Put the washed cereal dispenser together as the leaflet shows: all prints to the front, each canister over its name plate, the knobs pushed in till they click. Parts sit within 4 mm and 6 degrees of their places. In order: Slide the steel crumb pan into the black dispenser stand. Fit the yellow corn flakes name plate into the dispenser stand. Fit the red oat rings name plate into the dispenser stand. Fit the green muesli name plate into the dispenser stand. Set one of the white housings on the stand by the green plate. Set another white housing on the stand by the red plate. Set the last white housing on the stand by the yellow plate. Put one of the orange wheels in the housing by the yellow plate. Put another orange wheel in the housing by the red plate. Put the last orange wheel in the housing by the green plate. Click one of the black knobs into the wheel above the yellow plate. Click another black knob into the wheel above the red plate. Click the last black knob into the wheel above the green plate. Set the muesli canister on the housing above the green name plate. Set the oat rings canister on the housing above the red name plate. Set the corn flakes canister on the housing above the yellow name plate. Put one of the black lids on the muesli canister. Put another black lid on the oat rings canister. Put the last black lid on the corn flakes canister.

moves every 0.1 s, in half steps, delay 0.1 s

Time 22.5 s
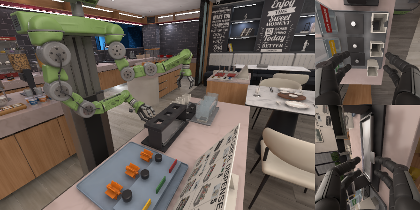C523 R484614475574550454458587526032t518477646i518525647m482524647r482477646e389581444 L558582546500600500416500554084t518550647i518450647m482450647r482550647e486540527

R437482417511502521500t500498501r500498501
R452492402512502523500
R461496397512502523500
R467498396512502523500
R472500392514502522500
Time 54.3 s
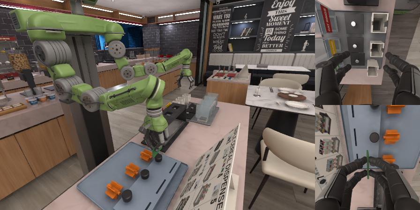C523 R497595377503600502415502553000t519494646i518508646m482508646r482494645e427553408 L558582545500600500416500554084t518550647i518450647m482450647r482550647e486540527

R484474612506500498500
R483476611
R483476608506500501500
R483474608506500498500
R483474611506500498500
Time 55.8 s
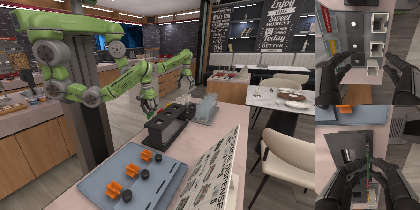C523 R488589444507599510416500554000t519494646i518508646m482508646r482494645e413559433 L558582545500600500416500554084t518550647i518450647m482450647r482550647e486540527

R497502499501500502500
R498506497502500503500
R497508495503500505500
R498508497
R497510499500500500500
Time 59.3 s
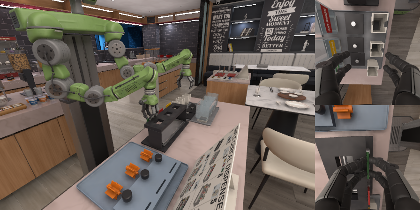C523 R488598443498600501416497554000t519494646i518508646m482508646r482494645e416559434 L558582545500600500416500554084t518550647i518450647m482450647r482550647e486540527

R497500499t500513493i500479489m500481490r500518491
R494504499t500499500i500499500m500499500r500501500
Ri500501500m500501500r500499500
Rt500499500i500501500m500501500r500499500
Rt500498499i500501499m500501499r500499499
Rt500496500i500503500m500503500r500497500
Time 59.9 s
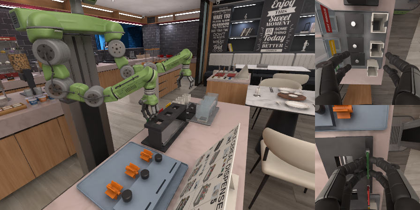C523 R488598443498600501416498554002t519492646i518511647m482511646r482492646e416559434 L558582546500600500416500554084t518550647i518450647m482450647r482550647e486540527

Rt500488501i500510500m500510500r500489501
Rt500480501i500515500m500517500r500480501
Rt500472500i500517499m500519500r500472500
Rt500468499i500518499m500519500r500467498
Rt500468497i500518500m500518500r500465497
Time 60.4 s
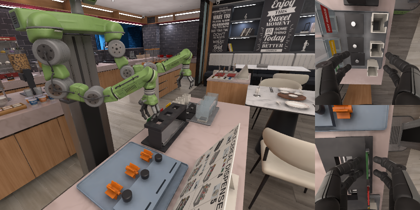C523 R487598443498600502416498554041t519470645i518526646m482528646r482473645e415559434 L558582545500600500416500554084t518550647i518450647m482450647r482550647e486540527

Rt500472497i500518500m500518500r500465496
Rt500489501i500518500m500518500r500477498
Rt500495503i500519500m500519500r500491502
Rt500498503i500516500m500515500r500499504
Rm500509500r500502504
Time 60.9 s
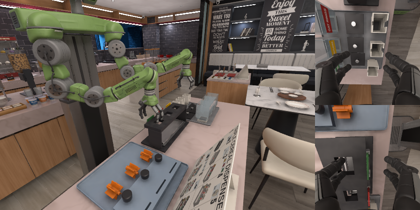C523 R487599443498600502416497554098t519440646i518554647m482556647r482436644e415559434 L558582545500600500416500554084t518550647i518450647m482450647r482550647e486540527

hold
Rr500502501
hold
hold
R497490499
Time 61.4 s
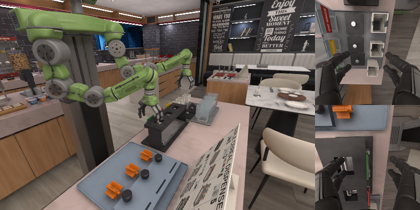C523 R487599443498600502416497554107t519438646i518561647m482561647r482438647e415559434 L558582545500600500416500554084t518550647i518450647m482450647r482550647e486540527

R497476499
R490460480
R477448453499500498500
R466464427
R458492408
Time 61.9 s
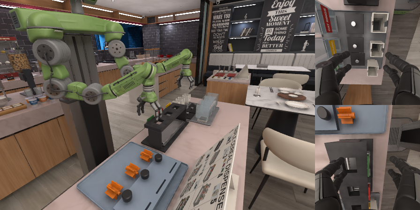C523 R486591438499600501416498554107t519438646i518561647m482561647r482438647e414554433 L558582545500600500416500554084t518550647i518450647m482450647r482550647e486540527

R456512398
R456516398
R454516399
R454516399497500499500
R454516399
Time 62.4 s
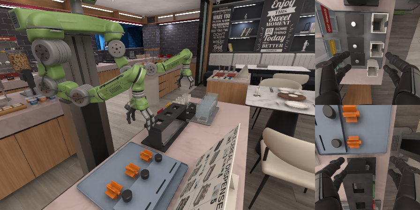C523 R474593410499600502416498554107t519438646i518561647m482561647r482438647e402555424 L558582545500600500416500554084t518550647i518450647m482450647r482550647e486540527

R454516399
R455516396
R456516398
R457514399497500499500
R454514399
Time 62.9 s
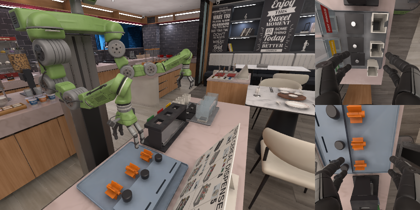C523 R464597385499600501416499554107t519438646i518561647m482561647r482438647e399556419 L558582545500600500416500554084t518550647i518450647m482450647r482550647e486540527

R460512411
R468510431
R479506456497500499500
R491504482
hold
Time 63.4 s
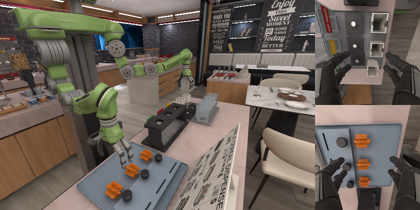C523 R455600364500600501416500554107t519438646i518561647m482561647r482438647e398557413 L558582545500600500416500554084t518550647i518450647m482450647r482550647e486540527

hold
hold
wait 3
R497500499
hold
hold
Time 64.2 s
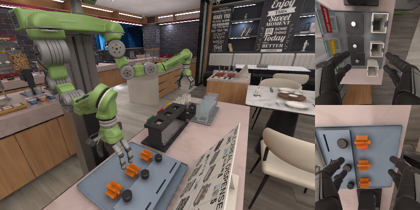C523 R455600364500600500416500554107t519438646i518561647m482561647r482438647e398557413 L558582545500600500416500554084t518550647i518450647m482450647r482550647e486540527

hold
R497494499 L497492499
R497480499e502480499 L497478499e502480499
R497464499e502464499 L497462499e502464499
R497450499e503454498 L497450499e502452499
R496446500e503452498 L494446499e503450501
R497450499e503452498 L496448500e502452499
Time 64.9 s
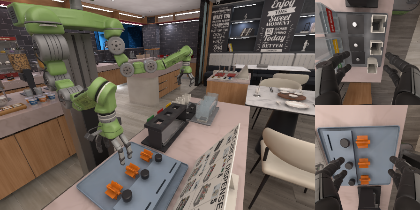C523 R455593364500600500416500554107t519438646i518561647m482561647r482438647e399551413 L558575545500600500416500554084t518550647i518450647m482450647r482550647e486533527

R497456499e502456499 L497454499e503456501
R497458499e502458499 L497456499e503458501
R497462499e502460499 L497460499e502460499
R497472499e500466500 L497472499e500468500
hold
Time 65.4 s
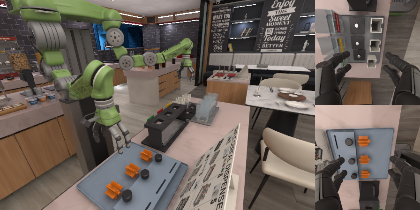C523 R455580364500600500416500554107t519438646i518561647m482561647r482438647e399537413 L558562545500600500416500554084t518550647i518450647m482450647r482550647e486519527

L496496498
hold
hold
hold
B500501500
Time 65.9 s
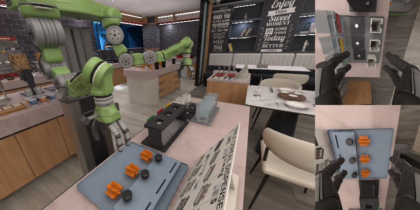C523 R455579364500600500416500554107t519438646i518561647m482561647r482438647e398537413 L558561545500600500416500554084t518550647i518450647m482450647r482550647e486519527

B500510500
B501523500
R502496506 B502534500
B502538501
B502534501
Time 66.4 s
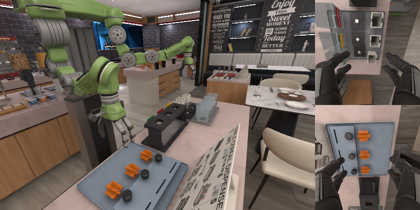C523 R460580372500600500416500554107t519438646i518561647m482561647r482438647e403537420 L563560553501600500416500554084t518550647i518450647m482450647r482550647e491519534

B501523501
hold
L484484482
hold
hold
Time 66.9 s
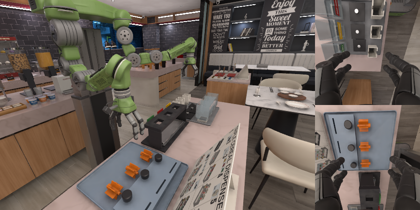C523 R465580378500600500416500554107t519438646i518561647m482561647r482438647e409537428 L568560560501600500416500554084t518550647i518450647m482450647r482550647e495519542

hold
hold
hold
hold
hold
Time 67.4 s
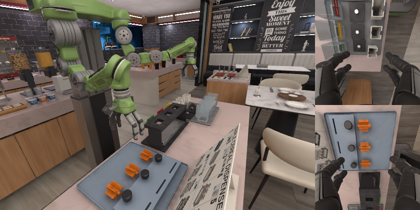C523 R466579380500600500415500553107t519438646i518561647m482561647r482438647e409537428 L569562561500600500416500554084t518550647i518450647m482450647r482550647e496519542

hold
L494514513
L499538536
L501564547
R500498504 L501580547
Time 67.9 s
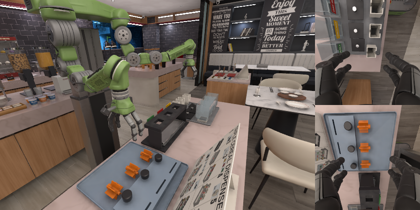C523 R466579379500600500416500554107t519438646i518561647m482561647r482438647e409537428 L568569566500600500416500554084t518550647i518450647m482450647r482550647e497523545

L501588542
L497588537
L495590527
L496590519
L498576511
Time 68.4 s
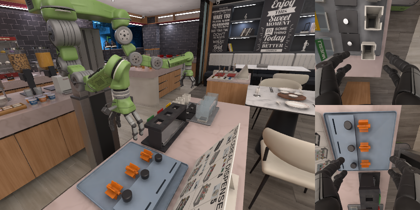C523 R466579379500600500416500554107t519438646i518561647m482561647r482438647e409537428 L569591575499600499416500554084t518550647i518450647m482450647r482550647e497531549

L498558504
L498530501
L497510499
hold
hold
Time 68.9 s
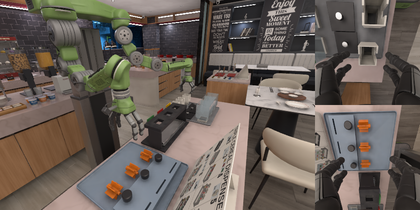C523 R466579379500600500416500554107t519438646i518561647m482561647r482438647e409537428 L569602576500600500416500554084t518550647i518450647m482450647r482550647e496535549

hold
hold
L498496501
L499496503
hold
L497498499
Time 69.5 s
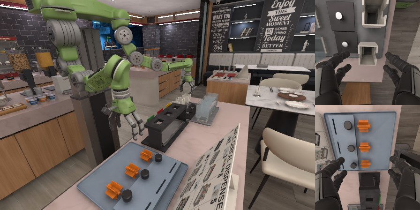C523 R466579379500600500416500554107t519438646i518561647m482561647r482438647e409537428 L569602577500600500416500554084t518550647i518450647m482450647r482550647e497535549

hold
hold
L497514499t500494500i500506500m500506500r500494500
L497530499t500488500i500511500m500511500r500489500
L497538502i500512500m500512500r500488500
L497536502t500493500i500512500m500512500r500488500
